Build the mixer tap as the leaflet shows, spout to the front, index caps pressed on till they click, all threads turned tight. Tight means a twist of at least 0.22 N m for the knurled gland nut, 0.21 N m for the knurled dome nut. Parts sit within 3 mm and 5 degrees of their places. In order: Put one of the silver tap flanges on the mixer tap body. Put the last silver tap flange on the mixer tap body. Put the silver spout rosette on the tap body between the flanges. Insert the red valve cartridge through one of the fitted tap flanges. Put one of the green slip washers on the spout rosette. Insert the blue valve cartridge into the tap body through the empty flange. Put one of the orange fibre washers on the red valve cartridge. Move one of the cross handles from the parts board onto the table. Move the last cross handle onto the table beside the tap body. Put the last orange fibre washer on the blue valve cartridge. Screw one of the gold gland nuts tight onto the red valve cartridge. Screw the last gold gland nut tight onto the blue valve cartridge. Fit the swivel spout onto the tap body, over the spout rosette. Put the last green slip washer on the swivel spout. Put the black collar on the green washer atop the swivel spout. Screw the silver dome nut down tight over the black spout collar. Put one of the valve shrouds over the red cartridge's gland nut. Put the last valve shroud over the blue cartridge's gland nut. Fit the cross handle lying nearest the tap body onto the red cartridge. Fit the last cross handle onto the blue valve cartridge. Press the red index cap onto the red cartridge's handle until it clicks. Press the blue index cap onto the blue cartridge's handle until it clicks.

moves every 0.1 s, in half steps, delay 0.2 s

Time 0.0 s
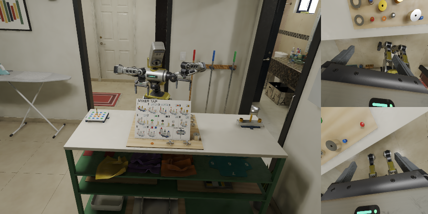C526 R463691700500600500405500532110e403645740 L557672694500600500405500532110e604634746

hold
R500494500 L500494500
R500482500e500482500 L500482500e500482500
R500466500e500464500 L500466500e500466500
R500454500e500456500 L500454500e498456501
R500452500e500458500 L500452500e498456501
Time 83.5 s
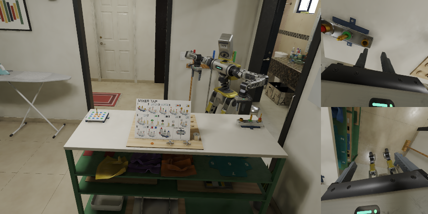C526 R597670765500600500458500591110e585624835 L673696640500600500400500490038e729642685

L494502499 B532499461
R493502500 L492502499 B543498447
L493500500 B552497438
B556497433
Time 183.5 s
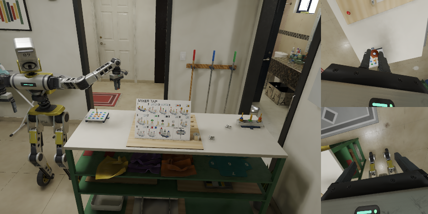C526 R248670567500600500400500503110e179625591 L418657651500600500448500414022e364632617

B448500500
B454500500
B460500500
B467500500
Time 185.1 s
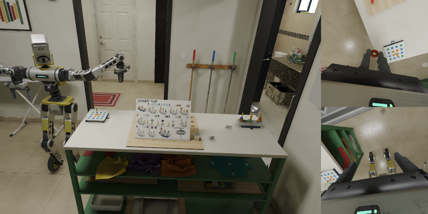C526 R239670616500600500401500513110e173625644 L418657683500600500440500420022e360632652

B466502446
B462502441
B459502436
L500498500 B456503432
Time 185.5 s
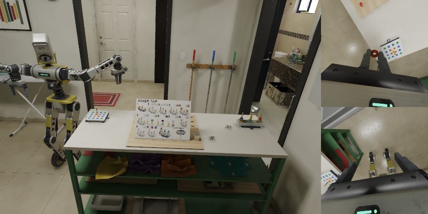C526 R228670631500600500404500526110e165625671 L414657673500600500430500429022e351632649

R498500501 B454503428
B452503425
B450504422
B449504420
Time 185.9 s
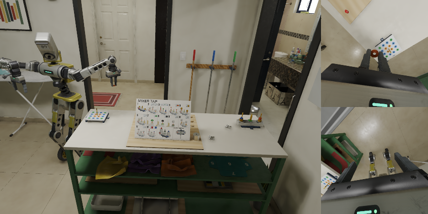C526 R215670657500600500411500546110e162625711 L405657658500600500416500445022e338632649

B448504418
B447504417
B446504416
L500502500 B446504416
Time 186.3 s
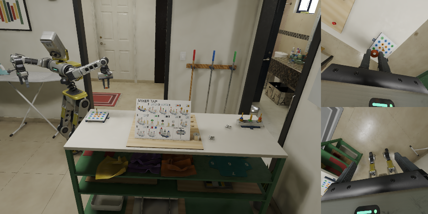C526 R206670694500600500427500569110e169625755 L389657642500600500404500471022e324632651

B447504417
B448504419
B449504420
B450504422
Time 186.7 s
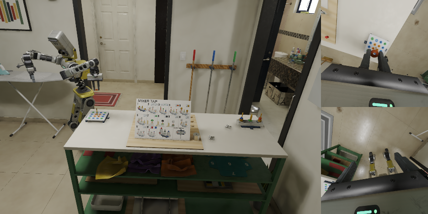C526 R208670729500600500447500585110e187625797 L372657632500600500400500496022e311632657

B452503425
L502500499 B454503429
B457503433
B460503437
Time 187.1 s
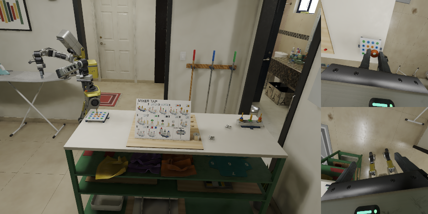C526 R215670755500600500465500594110e212625830 L356657628500600500401500516022e301632665

B463502442
L500500500 B466501447
B470501452
R500500497 B474501458
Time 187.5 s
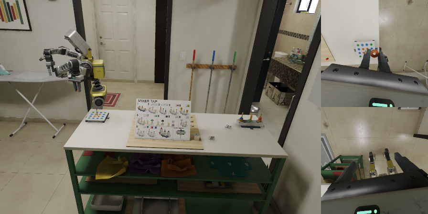C526 R227670778500600500484500599110e236625851 L342657626500600500406500534022e294632673

B477501465
B481501472
L503500500 B486500478
B491500484
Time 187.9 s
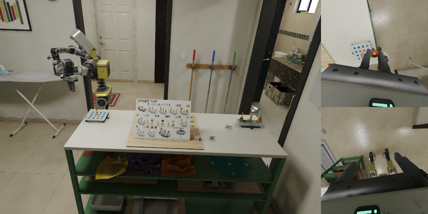C526 R236670791500600500496500600110e253625862 L332657627500600500411500545022e291632679

L500500500 B495500491
R499500498
hold
hold
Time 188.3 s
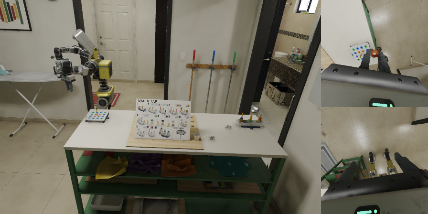C526 R240670795500600500500500600110e258625864 L329657627500600500413500549022e290632680

L500500500
hold
hold
hold
hold
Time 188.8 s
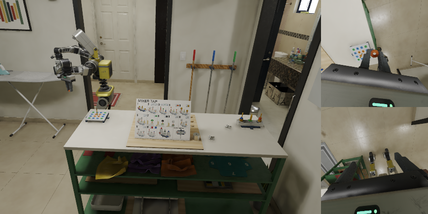C526 R240670795500600500500500600110e258625864 L329657627500600500413500549022e290632680

B496500500
B492500500
B487500500
B483500499
B478500499
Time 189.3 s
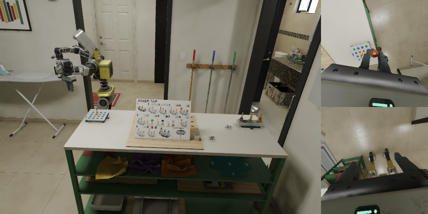C526 R244670795500600500500500600110e261625864 L333657627500600500413500549022e294632680

B474500499
B469500500
B465500500
B462500499
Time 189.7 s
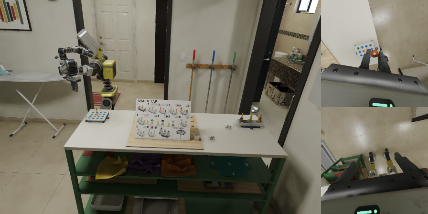C526 R256670795500600500500500600110e272625864 L345657627500600500413500549022e304632680

B458500498
B454500499
B450500499
B447500499
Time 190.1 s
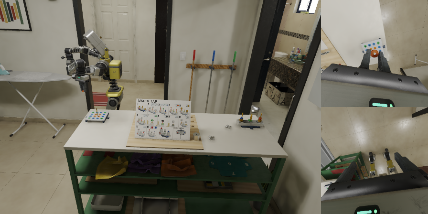C526 R272670796500600500500500600110e291625865 L361657627500600500413500549022e322632680

B444500498
B442500498
B439500499
B436500499
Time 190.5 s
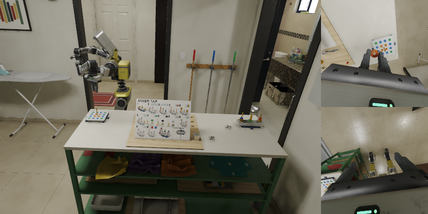C526 R300670796500600500501500600110e315625865 L388657627500600500413500550022e346632681

B433500498
B432500498
B430500498
B429500498
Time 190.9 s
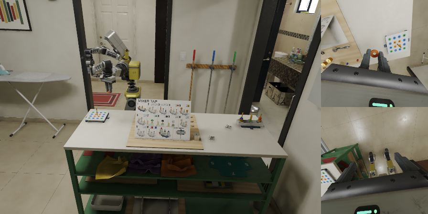C526 R329670797500600500501500600110e345625865 L416657627500600500414500550022e375632681

B427501498
B426501499
B425500499
B425500498
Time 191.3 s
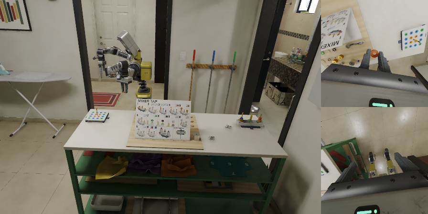C526 R362670796500600500502500600110e377625865 L448657627500600500414500551022e406632680

B426500498
B426500498
B426500498
B426500498
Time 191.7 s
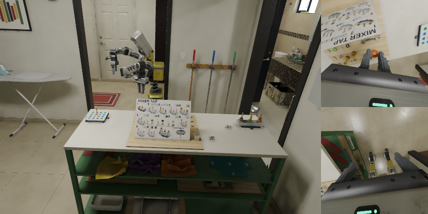C526 R394670797500600500502500600110e410625865 L479657626500600500414500551022e438632680

B427500498
B429500498
B430500499
B432500499
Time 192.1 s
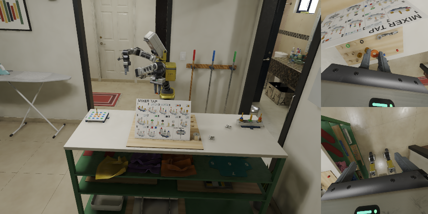C526 R426670796500600500503500600110e443625865 L510657626500600500414500552022e469632680

B434500498
B436500498
B439500498
B442500499
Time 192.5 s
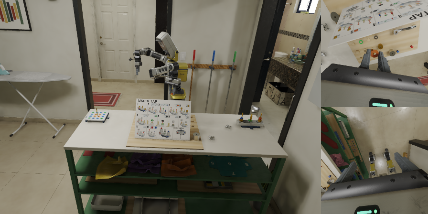C526 R455670796500600500503500600110e472625865 L538657625500600500415500552022e498632679

B445500499
B448500499
B451500499
B454500499
